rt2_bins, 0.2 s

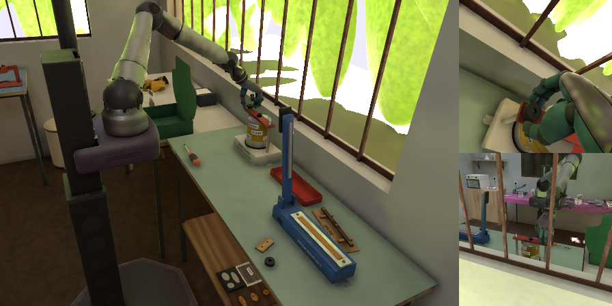R 634 205 198, -2 0 -100, 99 -12 -2, 32, tips 15 23 124, 24 70 125, 6 70 125, -10 41 62, -22 40 56. Base. Camera -115 -1079 803, 39 77 -50, 90 -44 3

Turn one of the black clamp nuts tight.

0 128 128 128 129 128 183 170 128 128 128 128 128 128 128 128 128 128 128 129 128 128 129 128 128 128
